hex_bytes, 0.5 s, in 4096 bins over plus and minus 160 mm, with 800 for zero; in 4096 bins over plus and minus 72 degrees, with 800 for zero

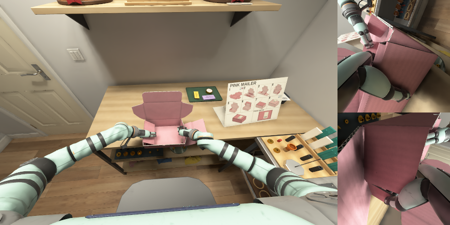R 93 622 390, 6 55 83, -100 9 2, 0, tips 10 31 104, 18 42 105, 4 44 104. L -133 644 350, 4 91 41, -100 5 -2, 57, tips 15 -15 107, 17 -89 104, 4 -81 106. Base. Head -4 49. Camera 677, 0 77 64, 100 0 0

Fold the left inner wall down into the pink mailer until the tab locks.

7FE7FD80E800800800FFF7F37E88067FF8128098008008007BA7B775485484A7DB6F87D88F482880E74A7FE80679B80A800800800800800
